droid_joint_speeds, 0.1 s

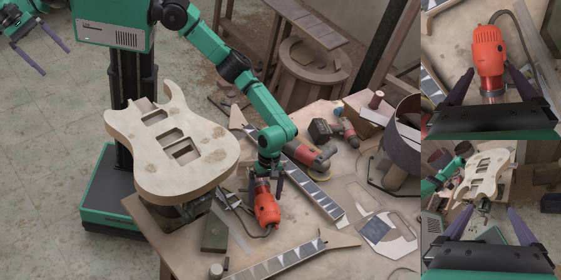R joints 41 52 -8 118 -75 90 6, 367 -82 429, 20 75 -63, 77 -52 -38, 80. L joints 11 55 10 48 -125 67 -22, 426 584 54, 26 11 -96, 32 -95 -3, 80. Torso joints 872. Camera 1297 420 1263, -66 -3 -75, -15 98 10

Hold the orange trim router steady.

[0.00, 0.00, 0.00, 0.00, 0.00, 0.00, 0.00, 0.00, 0.36, -0.14, -0.14, -0.48, -0.12, -0.19, -0.24, 0.00, 0.000]
